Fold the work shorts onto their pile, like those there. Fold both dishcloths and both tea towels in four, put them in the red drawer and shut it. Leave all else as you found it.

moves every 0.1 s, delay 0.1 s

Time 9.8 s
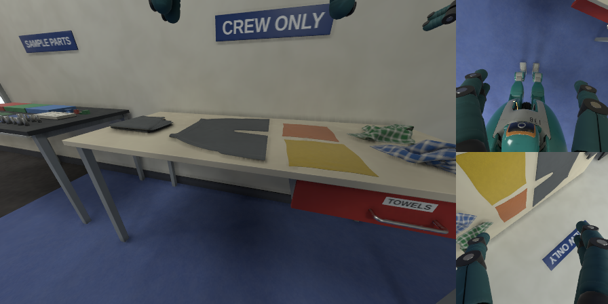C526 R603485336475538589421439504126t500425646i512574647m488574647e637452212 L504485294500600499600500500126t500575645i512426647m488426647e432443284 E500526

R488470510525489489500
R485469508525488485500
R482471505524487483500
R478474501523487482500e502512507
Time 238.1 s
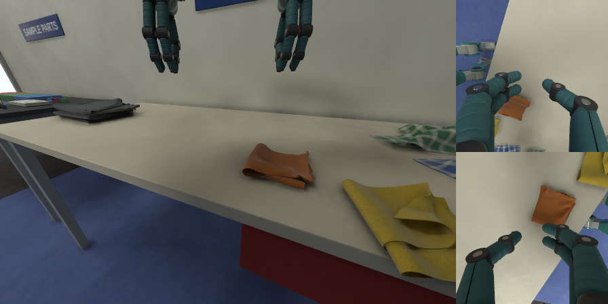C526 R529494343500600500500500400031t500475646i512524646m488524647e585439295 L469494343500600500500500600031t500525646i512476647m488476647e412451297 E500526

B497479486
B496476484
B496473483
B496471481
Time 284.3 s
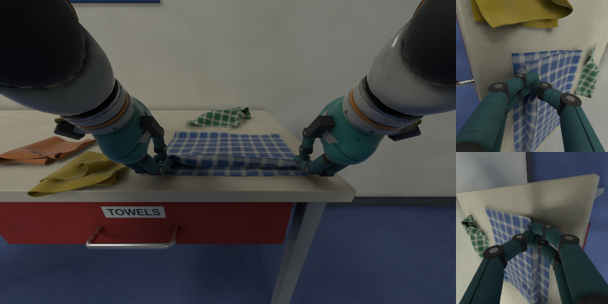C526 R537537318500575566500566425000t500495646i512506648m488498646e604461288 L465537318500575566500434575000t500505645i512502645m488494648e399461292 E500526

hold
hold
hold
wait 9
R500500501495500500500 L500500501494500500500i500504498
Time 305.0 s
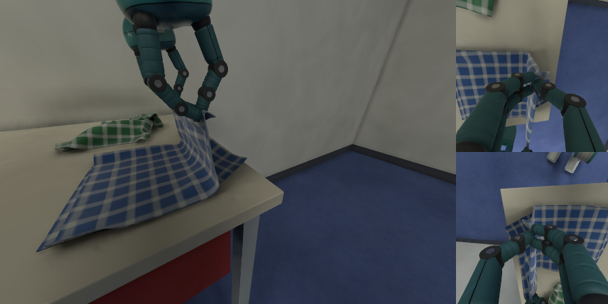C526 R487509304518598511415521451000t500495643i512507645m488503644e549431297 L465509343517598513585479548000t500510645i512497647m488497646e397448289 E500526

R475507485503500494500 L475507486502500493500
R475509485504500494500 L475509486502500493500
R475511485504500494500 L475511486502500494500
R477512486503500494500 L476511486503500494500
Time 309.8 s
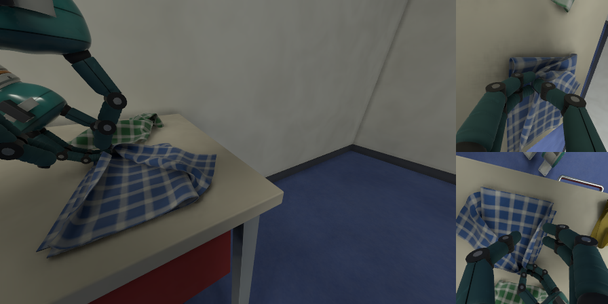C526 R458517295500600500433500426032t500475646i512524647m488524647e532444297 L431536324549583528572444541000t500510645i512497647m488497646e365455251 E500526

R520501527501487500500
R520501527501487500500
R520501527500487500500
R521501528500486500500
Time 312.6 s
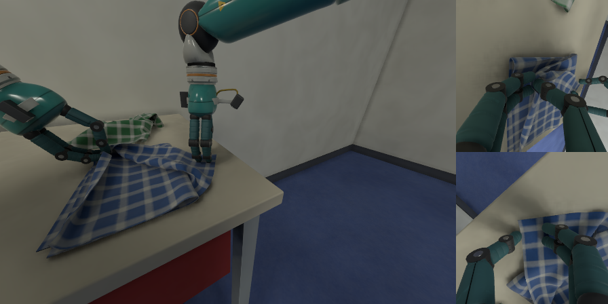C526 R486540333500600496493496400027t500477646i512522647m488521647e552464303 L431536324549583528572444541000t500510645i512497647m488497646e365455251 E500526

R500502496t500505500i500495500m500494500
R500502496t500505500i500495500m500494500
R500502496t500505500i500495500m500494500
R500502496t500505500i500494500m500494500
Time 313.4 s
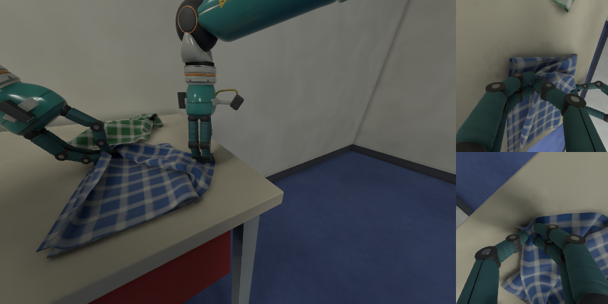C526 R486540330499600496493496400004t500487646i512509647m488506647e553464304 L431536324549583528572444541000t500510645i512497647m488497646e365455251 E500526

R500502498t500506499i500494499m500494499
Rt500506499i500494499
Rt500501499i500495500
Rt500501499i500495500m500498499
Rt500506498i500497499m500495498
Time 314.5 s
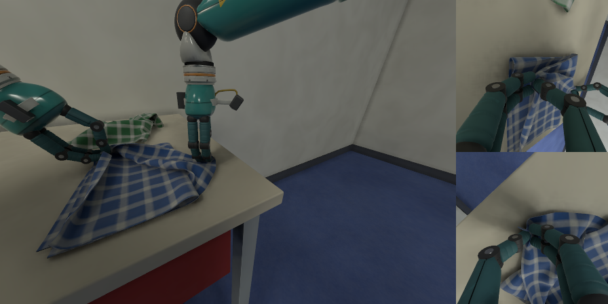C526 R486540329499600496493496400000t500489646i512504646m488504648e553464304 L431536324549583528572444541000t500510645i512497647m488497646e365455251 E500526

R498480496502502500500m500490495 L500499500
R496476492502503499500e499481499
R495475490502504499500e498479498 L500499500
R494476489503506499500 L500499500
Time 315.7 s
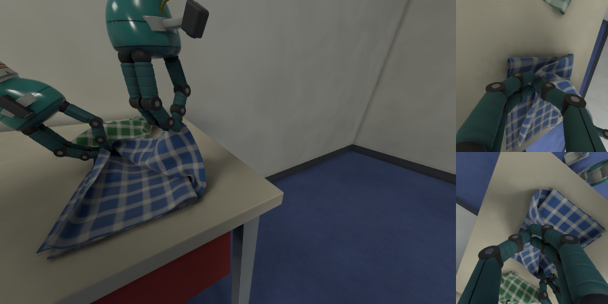C526 R475516310507599513456515412000t500489646i512503646m488504647e544442299 L430534324549583528572444541000t500510645i512497647m488497646e365455250 E500526

R486498476506515496500 L499499502
R486502476506514496500 L499500502
R486506477506514496500 L499500502499500501500
R486508478505515495500 L498500502
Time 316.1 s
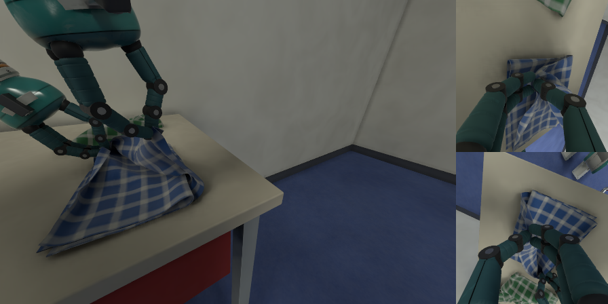C526 R469516299517596520439526425000t500490646i512503646m488503647e530438295 L430533325548583528572444542000t500510645i512497647m488497646e365455251 E500526

R486510479505514495500 L498500502
R486512480505513495500 L498500502500500501500
R486516481505512494500 L498501502499500502500
R486519483505510494500 L498502502
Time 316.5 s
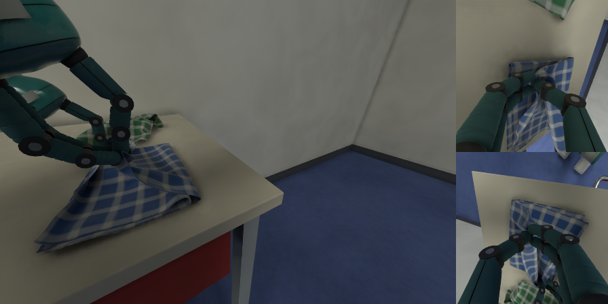C526 R463521291529593523428537442000t500490646i512503646m488503647e515441288 L429534326547584527573446542000t500510645i512497647m488497646e365455252 E500526

R486520485504509494500 L498503502
R486520486504508494500 L498503501500500501500
R487522487504506494500 L498503500
R488522488504504495500 L499503500499500501500
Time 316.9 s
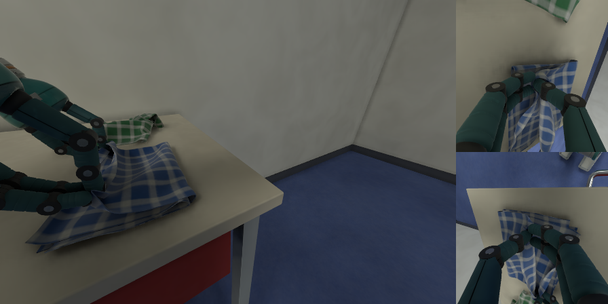C526 R457530284541588525425548454000t500490646i512503646m488503647e501450280 L428535327546585527574447542000t500510645i512497647m488497646e365456252 E500526

R491517492503503497500 L499502501
R494511496501502498500 L499501501
R497506498
hold
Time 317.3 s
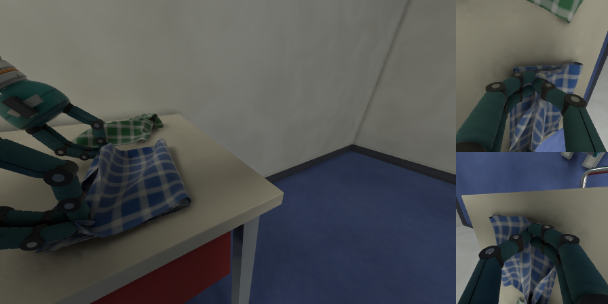C526 R454535282545585526426552458000t500490646i512503646m488503647e496455275 L428536327545585526574448543000t500510645i512497647m488497646e365456253 E500526

hold
R500500500
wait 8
R496500498 L496500498
R493500496 L493500496
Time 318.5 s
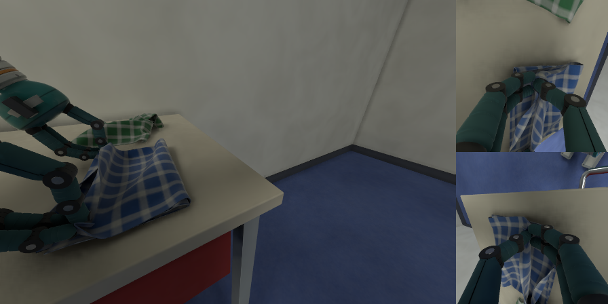C526 R454536282545586526426552457000t500490646i512503646m488503647e495456274 L427536327545585526574448543000t500510645i512497647m488497646e365456252 E500526

L495500497
R498500499
hold
hold
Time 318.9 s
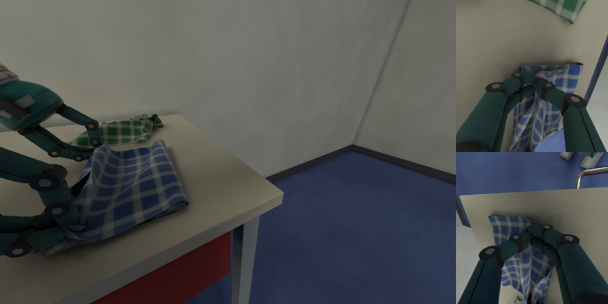C526 R452536281545586526426552457000t500490646i512503646m488503647e494456273 L426536326545585526574448543000t500510645i512497647m488497646e365455251 E500526

hold
R500500500498500503500t500509496i500497499m500493497 L500499499498500504500t500491496i500506497m500505497
R500499500496500507500t500499498i500507500m500504499 L500499500496500507500t500501498i500495499m500495499
R501499501495500509500t500489500i500517501m500516500 L501499501495500508500t500511500i500483500m500484500
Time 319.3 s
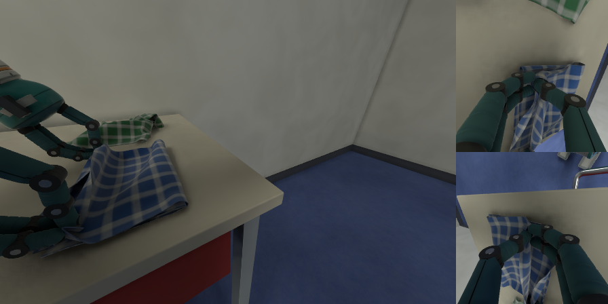C526 R452536281542587524424548456000t500490646i512503646m488504647e495456274 L426535325542588524576452544000t500510645i512497647m488496646e365455252 E500526

R500500500495500509500t500485500i500520501m500520500 L500499500495500509500t500515501i500480500m500481501e505497513
R499500500495500508500t500487501 L499499500495500509500
R499499500495500508500 L498499500495500509500
R499499499495500509500 L498500499495500509500
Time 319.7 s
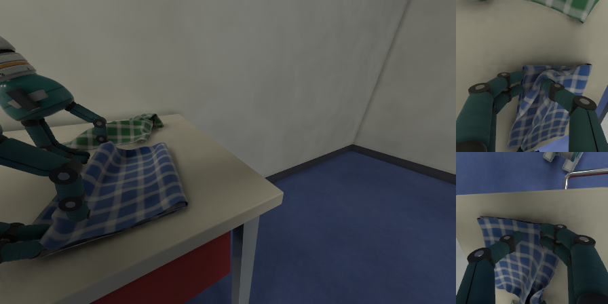C526 R452536280530594517419535453029t500476646i512522647m488522647e502453281 L425535325530594517581465547028t500524646i512478646m488478647e367454257 E500526

R498500499495500509500 L499501499495500509500
R498501499495500509500 L498501499495500509500
R498501499495500508500 L497501499495500508500
R498500499497500505500 L499500499497500505500
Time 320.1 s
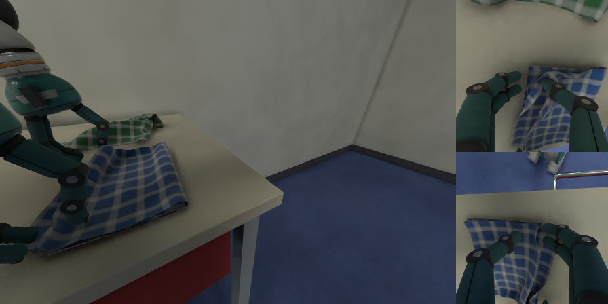C526 R451536280517598510415520451032t500475646i512524647m488524647e509452286 L424536325517598510585480549031t500525646i512476647m488477647e370455262 E500526

hold
R500500500
hold
hold
R495500497499500502500 L495500497499500502500
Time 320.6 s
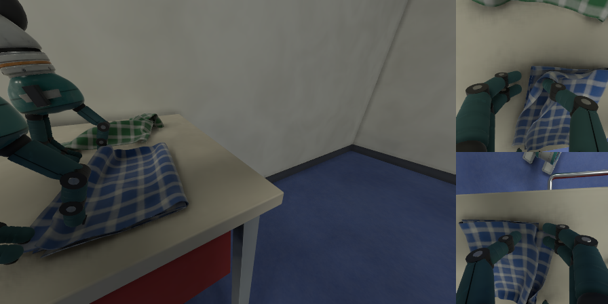C526 R450536280514599509415516451032t500475646i512524647m488524647e511453288 L424536324514599508586484549031t500525646i512476647m488477647e371455264 E500526

R489500494497500504500 L489500494497500504500
R485500491496500507500 L485500492496500507500
R483499490495500509500 L483499490495500509500
R486496492496500507500 L485496491496500507500
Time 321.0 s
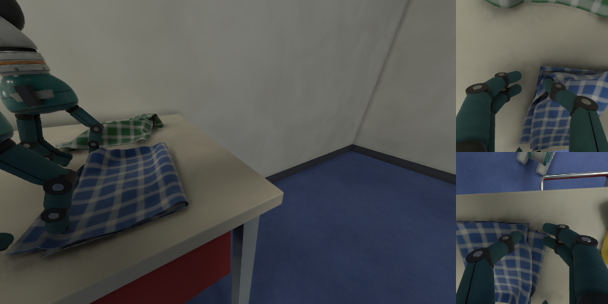C526 R446536277508600505414509450032t500475646i512524647m488524647e511454288 L419536322508600504586491549031t500525646i512476647m488477647e371454263 E500526

R489492494497500505500 L489491494497500505500
R493485496 L494485496
R498480499 L498481498
R502481501 L502481501
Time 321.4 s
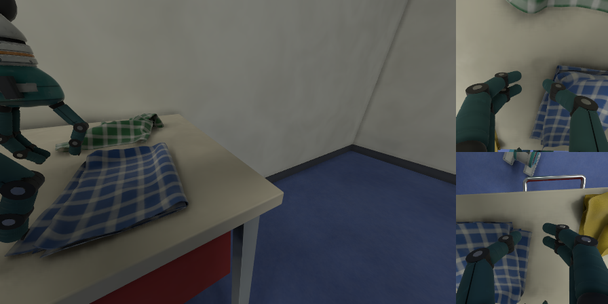C526 R441532274500600500413500450032t500475646i512524647m488524647e511454288 L414532319500600500587500550031t500525646i512476647m488477647e370452262 E500526

R505482503 L505482503
R509483505 L509483506
R512484507 L513484508e506494510
R517485510 L517485509e509495514
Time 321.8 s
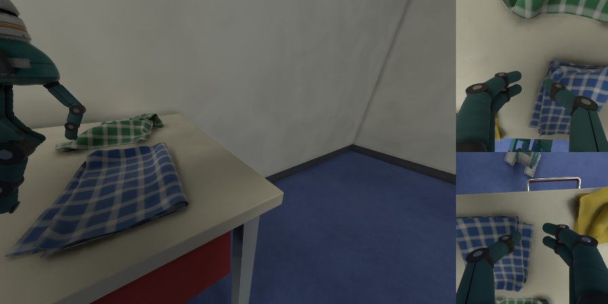C526 R444523276500600500413500450032t500475646i512524647m488524647e516447290 L417523321500600500587500550031t500525646i512476647m488477647e372450264 E500526

R519486511 L519486511e510496516
R517490509 L516491510
R512493507 L512493507
R506497503 L506497503
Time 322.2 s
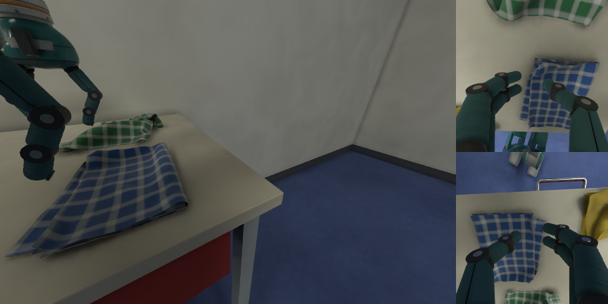C526 R450518280500600500413500450032t500475646i512524647m488524647e522445293 L424518324500600500587500549031t500525646i512476647m488477647e375449268 E500526

L502499501
R500500500
hold
L500500500500499500500
L497498502500496500500
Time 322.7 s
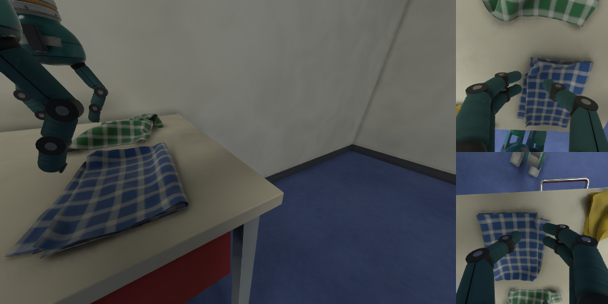C526 R452517280500600500413500450032t500475646i512524647m488524647e524444294 L425517325500600500587500550031t500525646i512476647m488477647e376449270 E500526

L493495504500493500500
L489492506500489500500
L486490508500486500500
L485489510500484500500
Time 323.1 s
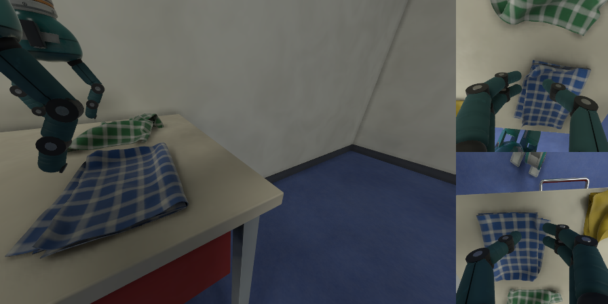C526 R452518280500600500413500450032t500475646i512524647m488524647e524444294 L423515327500600500581500559031t500525646i512476647m488477647e376448269 E500526

L485490510501484500500
L485491510501485500500
L484492510500484500500
L484493511500484500500
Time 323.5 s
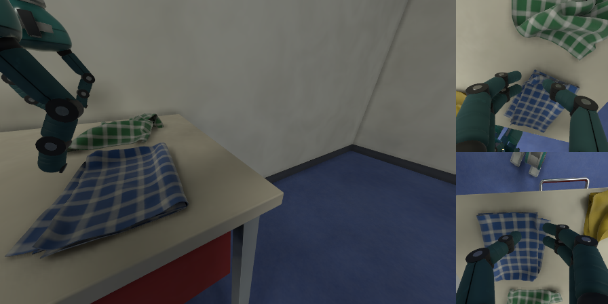C526 R452518280500600500413500450032t500475646i512524647m488524647e524444294 L416510331500600500565500576031t500525646i512476647m488477647e376447268 E500526

L484494511500485501500
L484496511500485501500
L484497511500484500500
L484498511500484500500
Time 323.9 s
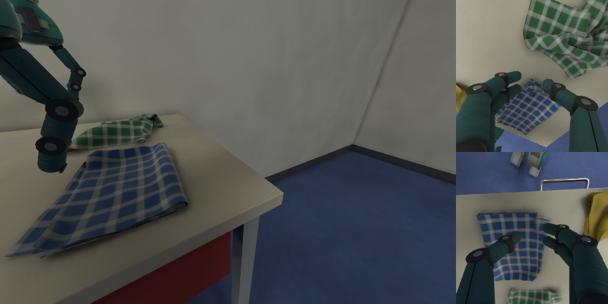C526 R452518280500600500413500450032t500475646i512524647m488524647e524444294 L408508337500600500542500591031t500525646i512476647m488477647e376447269 E500526

L484499512500485500500
L483499512500485500500
L483499512500484500500
L483499513500484501500e505498506
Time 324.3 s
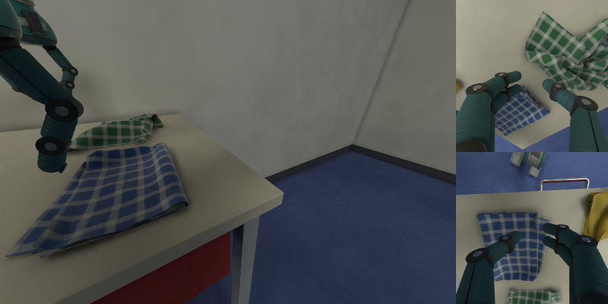C526 R452518280500600500413500450032t500475646i512524647m488524647e524444294 L400507342501600500518500598031t500525646i512476647m488477647e378448271 E500526

L483499513500485501500
L482498514501485500500
L481499514501484500500
L482500514500484501500
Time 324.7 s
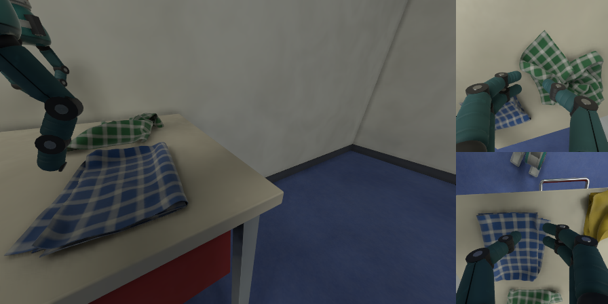C526 R452517281500600500413500450032t500475646i512524647m488524647e524444294 L393506347500600500497500600031t500525646i512476647m488477647e380448274 E500526

L482500514500485501500
L486500511500489500500
L491500507500493500500
L496500503501496501500
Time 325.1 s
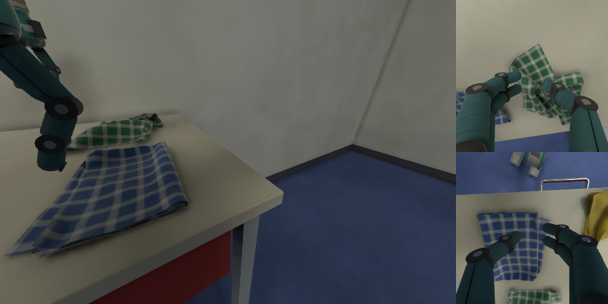C526 R452517281500600500413500450032t500475646i512524647m488524647e524444294 L386506353500600499476501597031t500525646i512476647m488477647e384449279 E500526

L499500501
L500500500500500500500
hold
hold
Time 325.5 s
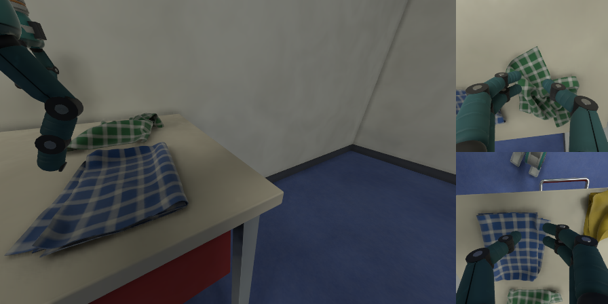C526 R452517281500600500413500450032t500475646i512524647m488524647e524444294 L385506354500600500472500596031t500525646i512476647m488477647e384449279 E500526

R505498506500497500500
R511496512500493500500
R517493518500489500500
R522492523500486500500
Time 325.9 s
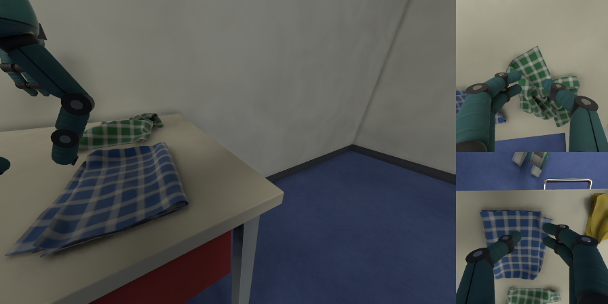C526 R454516283500600500416500446032t500475646i512524647m488524647e527444295 L385506354500600500472500596031t500525646i512476647m488477647e385449279 E500526

R525492526500485500500
R525493527500485500500
R524494528501485500500
R525495528501485500500
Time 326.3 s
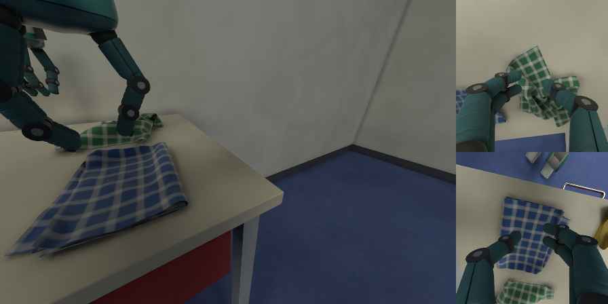C526 R465513294500600500430500428032t500475646i512524647m488524647e538444299 L385506354500600500472500596031t500525646i512476647m488477647e384449279 E500526

R525496528500485500500
R525498529500485500500
R525499530500485500500
R525499531501484500500
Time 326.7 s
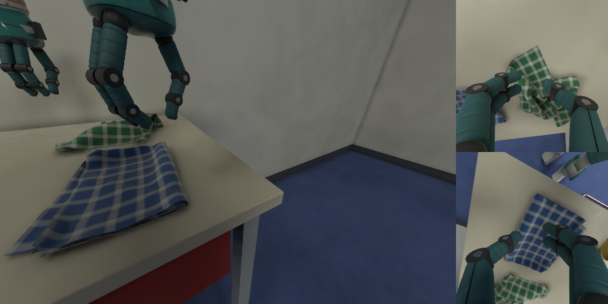C526 R476511307500600500449500414032t500475646i512524647m488524647e550445301 L385506354500600500472500596031t500525646i512476647m488477647e384449279 E500526

R524500532501484500500
R523500533500485499500
R524501535500485499500
R524501536501485500500
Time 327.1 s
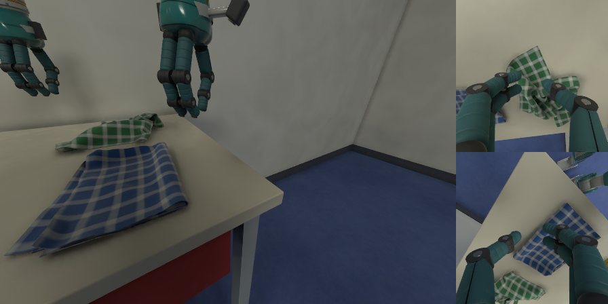C526 R487511321500600500471500404032t500475646i512524647m488524647e559447302 L385506354500600500472500596031t500525646i512476647m488477647e384449279 E500526

R524502537501485500500
R522503536501485500500
R517502528500488500500
R511501518500492500500
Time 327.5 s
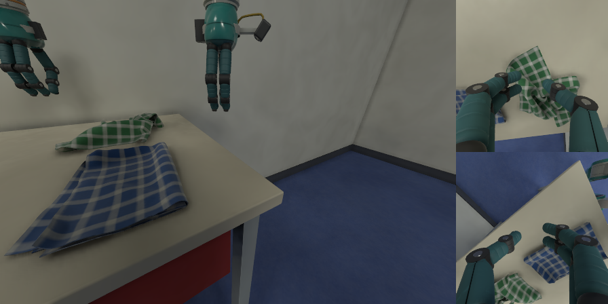C526 R497512337500600500493500400032t500475646i512524647m488524647e563450302 L385506354500600500472500596031t500525646i512476647m488477647e384449279 E500526

R505501508
hold
R500500500
hold
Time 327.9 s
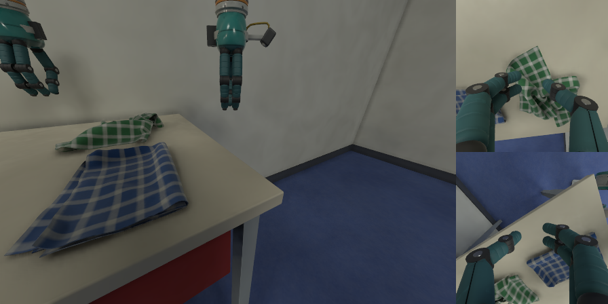C526 R501512342500600500500500400032t500475646i512524647m488524647e564452302 L385506354500600500472500596031t500525646i512476647m488477647e384449279 E500526

hold
L501500501 B500500501
L502500502 B501500502
L504500502500501500500 B501500504
L506500503 B502499506
L507500503500502500500 B503499508
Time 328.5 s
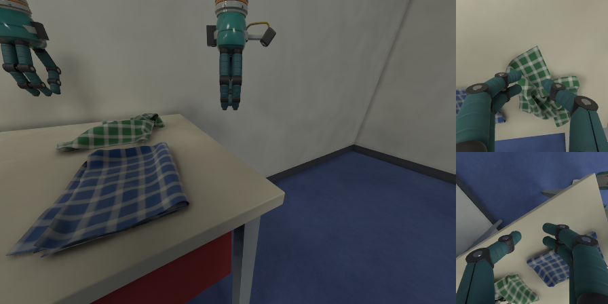C526 R500512342500600500500500400032t500475646i512524647m488524647e564451302 L386506355500600500473500596031t500525646i512476647m488477647e385450280 E500526

L508499504 B503499509
L510500505500502500500 B503499510
L511500505500503500500 B504498512
L513500506500503500500 B504498514
